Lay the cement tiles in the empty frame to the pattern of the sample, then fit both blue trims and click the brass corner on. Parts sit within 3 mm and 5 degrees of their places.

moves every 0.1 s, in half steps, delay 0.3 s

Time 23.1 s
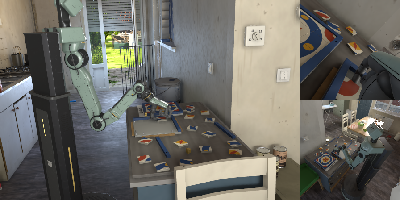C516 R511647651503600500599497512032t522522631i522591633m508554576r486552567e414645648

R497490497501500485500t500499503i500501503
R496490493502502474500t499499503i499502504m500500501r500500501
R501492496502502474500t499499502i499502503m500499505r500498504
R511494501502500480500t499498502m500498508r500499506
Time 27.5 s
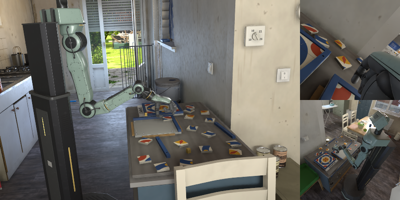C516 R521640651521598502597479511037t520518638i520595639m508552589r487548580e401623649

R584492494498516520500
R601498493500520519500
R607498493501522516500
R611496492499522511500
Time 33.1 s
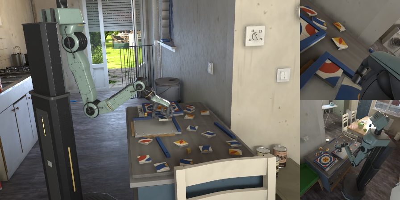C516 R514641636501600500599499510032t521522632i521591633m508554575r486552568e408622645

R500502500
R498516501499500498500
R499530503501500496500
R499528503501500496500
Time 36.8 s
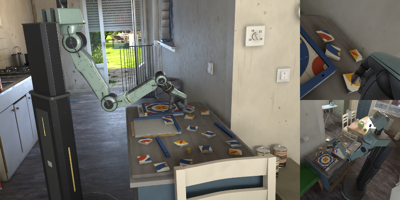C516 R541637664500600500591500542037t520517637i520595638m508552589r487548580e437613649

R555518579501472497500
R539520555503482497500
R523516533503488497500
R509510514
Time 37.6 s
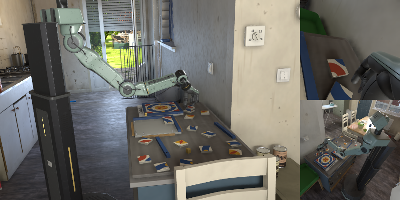C516 R562641694499600500569500573037t520517637i520595638m508552589r487548580e461595658

hold
R500502500
Re500492500
Re498486501
Re498482501
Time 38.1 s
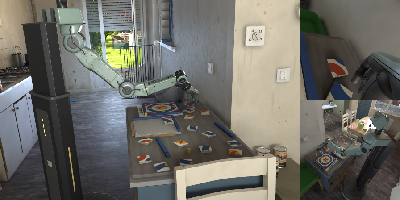C516 R562641694500600501569500573037t520517637i520595638m508552589r487548580e460596658

Re498478501
Re498472501
Re498468501
R500502500e498464501
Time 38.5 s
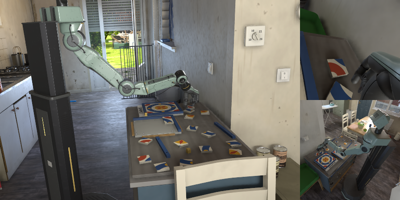C516 R562641694500600501569500573037t520517637i520595638m508552589r487548580e460593658

Re498462501
Re498460501
Re500458500
Re503456501
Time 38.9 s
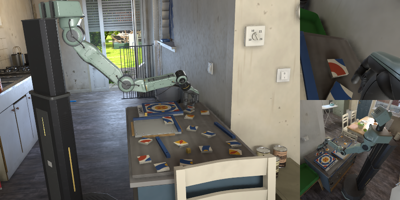C516 R562641694500600501569500573037t520517637i520595638m508552589r487548580e459586658

Re503458501
Re503462501
R500498500e503466501
Re503470501
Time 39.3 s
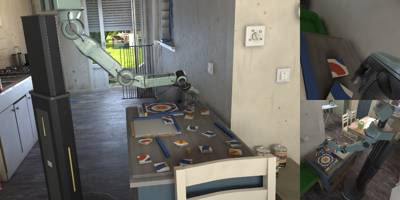C516 R562641694500600501569500573037t520517637i520595638m508552589r487548580e460577658

Re503476501
Re503482501
R500498500
hold
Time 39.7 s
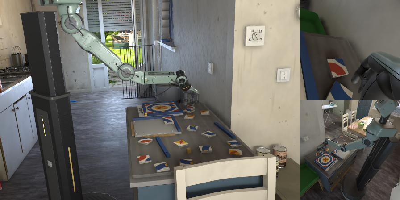C516 R562641694500600501569500573037t520517637i520595638m508552589r487548580e461569658

hold
hold
R498518501
R498536501
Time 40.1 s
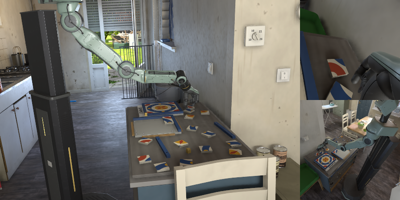C516 R562641694500600501569500573037t520517637i520595638m508552589r487548580e461566658

R498536501499498498500
R500526500t501502497i501498497
R500518500t502506491i502495492
R500512500t502509492i502492493
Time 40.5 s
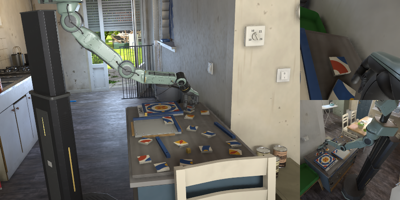C516 R562645694500600501569500573037t520517637i520595638m508552589r487548580e462565658

R500510500t501508496i501496498
R500506500t499500503i500498502
Rt498502503i500495501m500500497r500500497
Rt499505502i501492500m500500496r500500496
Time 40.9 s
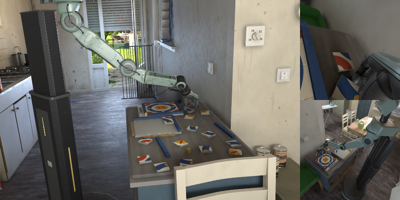C516 R562650694501600500568499573031t522522630i522591632m508552589r487548580e464564659

Rt500507500i501493499m500500496
Rt500508498i501493497m500500496r500500496
Rm500500496
Rm500500496r500500497
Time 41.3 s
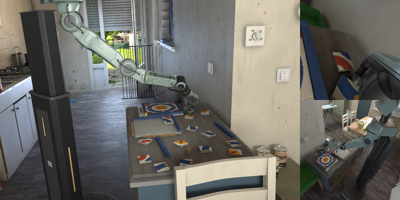C516 R562650694501600500568499573032t521521633i521591634m508552587r487548577e464563659

R498504501t500507499m500500496r500501497
R498490501
R497474499501502502500i501493499m500500497r500501497
R496458493500508500500
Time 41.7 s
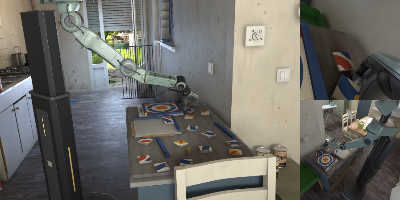C516 R562650694501600500568499573031t521522632i521591632m508553582r487548573e464563659

R488452489500514500500m500501497r500501498
R477460482500522500500
R473468475500530500500r499502499
R469474470499534503500
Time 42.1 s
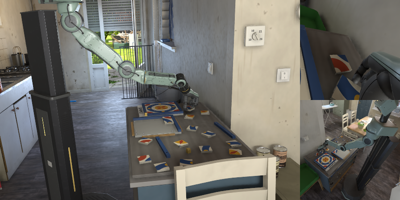C516 R561645694501600500570499571031t521522632i521591633m508553578r487549569e460567658

R461484464499544503500
R452494456501556502500
R444500449500562500500
R445500446498566501500
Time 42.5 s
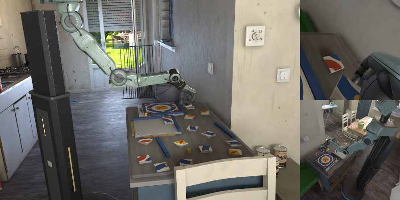C516 R556637688501600500583499555031t521522632i521590633m508554576r486551568e448577657

R442502445498566501500
R445502446498566501500
R445502446499568503500
R442502445499568503500
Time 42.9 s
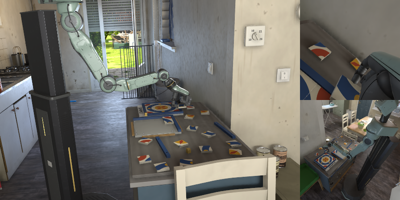C516 R544636678500600501599500513031t521522632i521590633m508554576r486551568e430587656

R442502445498566501500
R442502445498566501500
R443502447499566503500
R442502445499568503500
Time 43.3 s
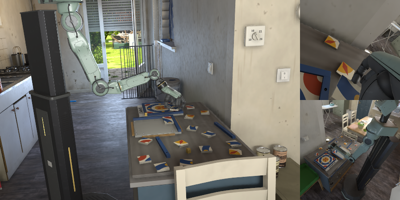C516 R532636666500600501593500463031t521522632i521590633m508554576r486552568e419591655

R444500444499568503500
R445500446499566503500
R448508449499560503500
R454518456497554503500
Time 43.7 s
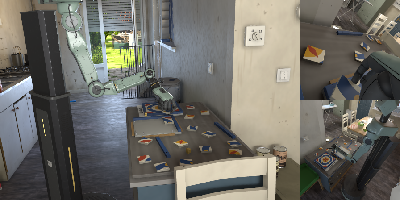C516 R519637654501600501564500423031t521522632i521590633m508554576r486552568e413593655

R466520467497540503500
R479518480499526503500
R489512491
R497504497501504502500
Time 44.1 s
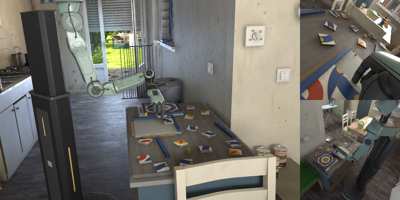C516 R508638643501600500523500403031t521522632i521590633m508554576r486552568e413593654

hold
hold
R500514500503500501500
R501528502504500501500
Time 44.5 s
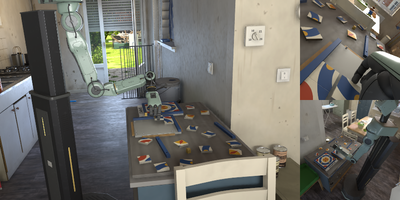C516 R505641641500600500511500401031t521522632i521590633m508554576r486552568e413593654

R500528500
R502520499
R504510501
R505502503t501505499i500495499
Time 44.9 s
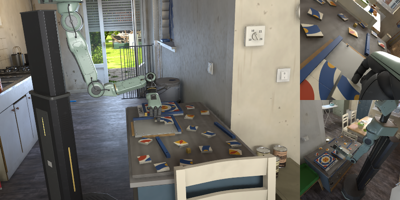C516 R505644641500600502511502401031t521522632i521590633m508554576r486552568e413593654

R503498501t500502500i500498500
R502496499t500500501i500500501
R500494500t500499502i500500502
R500490500504500501500t499499502i500501502
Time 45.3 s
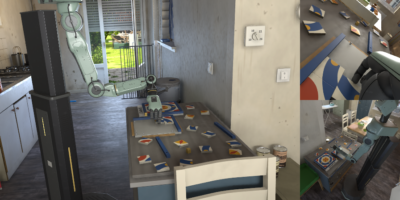C516 R506646641500600502511502401032t521522632i521591633m508554576r486552568e414593654

R504488499516500503500t498499502i499501503
R508486498527500504500t499499503i499502504m500500502r500499502
R504488501526500502500t500498503i499502503m500499507r500498506
R501494508517498501500r500499506
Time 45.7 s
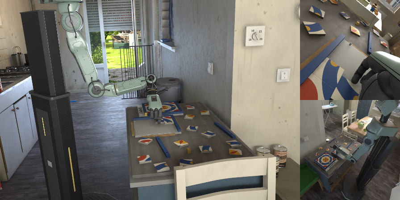C516 R506645641500600504511504401033t521520634i521592635m508554576r486552568e414593654

R497498524509498501500i500501500m500500507r500499507
R495498535m500500506r501499505
R496500539
R496502535
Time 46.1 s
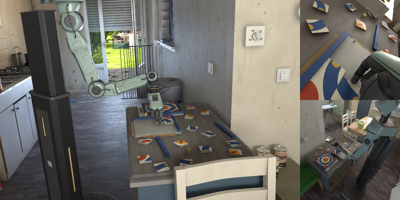C516 R507643642498598520511520403036t520518637i520594639m508552582r486550573e415592652

R499500523
R500500513
R499500504
Ri500499500
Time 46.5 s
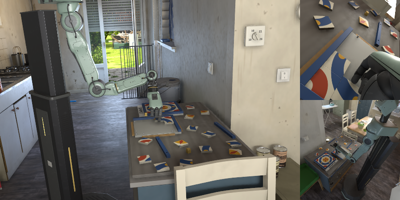C516 R506643650497598521511521403037t520518638i520595639m508552587r487549578e416592654

Ri500498500
hold
R500498500
R499488498
R502476493i500497500
R510472491491496499500i500499500
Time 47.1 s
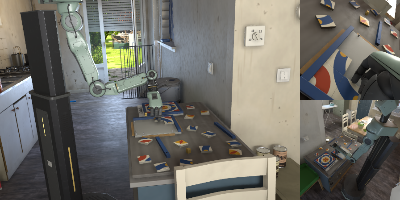C516 R506643651497598521511522403037t520518638i520596639m508552587r487549578e416592654

R520474485484488497500m500500501r500500501
R542484474482474495500i500501500m500500502
R561494461482464495500r500500501
R574500449482454495500
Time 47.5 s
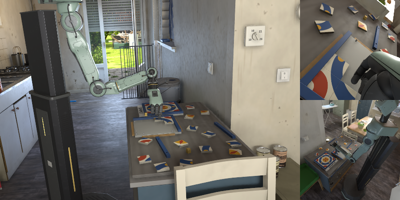C516 R507638650498598517514518403036t520518638i520594639m508552588r487549578e417592654

R584500441483448493500r500500501
R589500438489446493500
R589500436496444495500
R588500434499444496500
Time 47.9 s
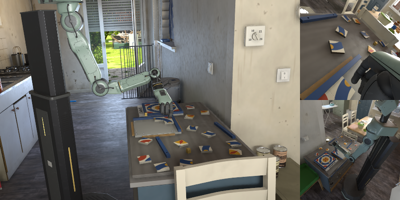C516 R521637640497600503543504410037t520518638i520594639m508552589r487549579e421591654

R587502436501446497500
R580508441501450497500
R568516449501458496500
R547518464501470496500
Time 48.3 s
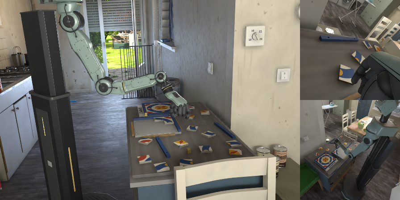C516 R541637626498600500576501435037t520518638i520594639m508552589r487549580e429588648

R529516478499482496500
R512510492
hold
R500500500
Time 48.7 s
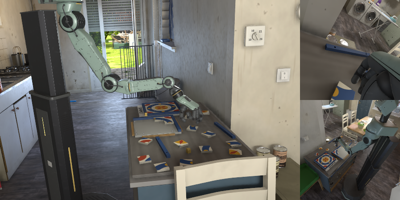C516 R554640616499600500591501458037t520518638i520594639m508552589r487549580e440582641

hold
R500502500
R500520500
R499538498499498498500
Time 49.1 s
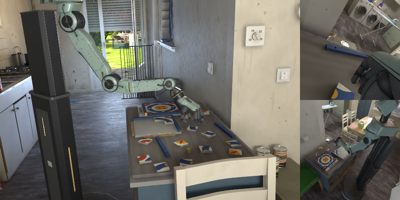C516 R555641615500600499592500460037t520518638i520594639m508552589r487549580e441582640

R499538498
R498528501t501501497i501499497
R500518500t502505491i502495492
R500514500t503508492i502492493
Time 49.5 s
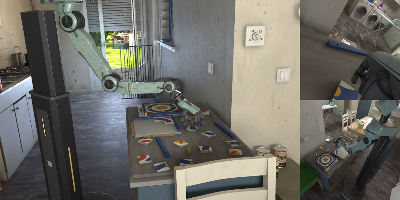C516 R555646615500600499592499461037t520518638i520594639m508552589r487549580e441582640

R500512500t502510495i501496498
R501506502t499501503i500498502
Rt498502503i500496501m500500497r500500497
Rt499505502i501492500m500500496r500500496
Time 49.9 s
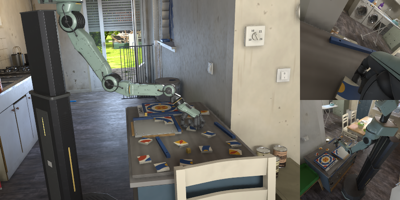C516 R555650615501600499592499461031t522522630i522591632m508552589r487549580e441581640

Rt499506500
R497510499t500507498i501492497m500500496r500500497
Ri501493497m500500496r500500497
Rm500500496r500500497
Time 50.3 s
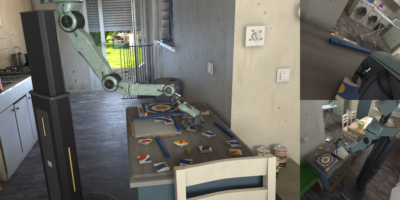C516 R555650615501600499592499460031t521522633i521591634m508553586r487549577e441581640

R498504501m500500496r500500497
R498490501m500500496r500501497
R496472501500502500500
R487456504500506500500m500501497r500501497
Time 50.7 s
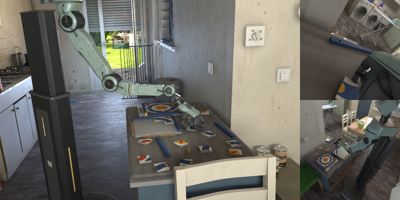C516 R555650615501600499592499460031t521522631i521591633m508553581r487549573e441581640

R472450511500512500500
R448452521501524502500
R426460530501538502500m500501499r499501498
R405476539501548502500
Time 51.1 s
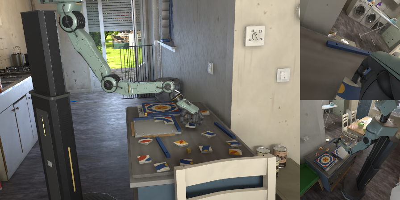C516 R553643616501600499590499457031t521522632i522590633m508553577r487550569e439582640

R392492543501552502500
R386500543501554502500
R386502543501556502500
R388502544501556504500
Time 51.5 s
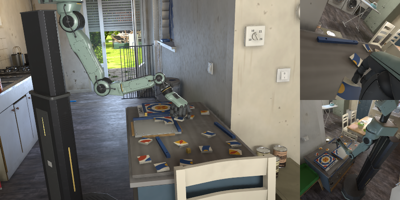C516 R535636623501600500574499433032t521522632i522590633m508554576r486551567e427589646

R390504544501556504500
R399510539499550504500
R412518533499542504500
R438518524501530502500
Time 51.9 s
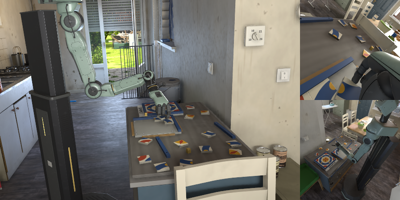C516 R511636633501600500540500409032t521522632i522590633m508554576r486551567e411593651

R463516514501520502500
R483510506
hold
R501500502
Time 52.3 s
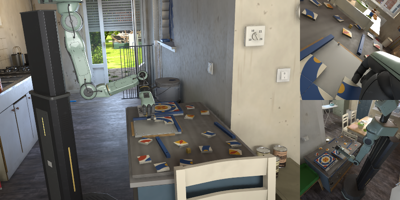C516 R494639639501600500514500401032t521522632i522590633m508554576r486551567e402595652

hold
hold
R500500500
R500508500503502501500
R499524498504502501500
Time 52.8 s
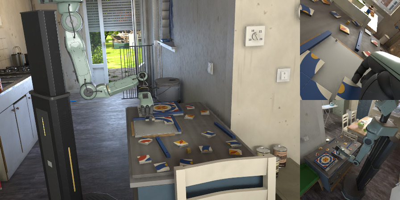C516 R493640640500600500511500401032t521522632i522590633m508554576r486551567e402595652

R499530498504502501500
R499524498
R503514501
R504508501
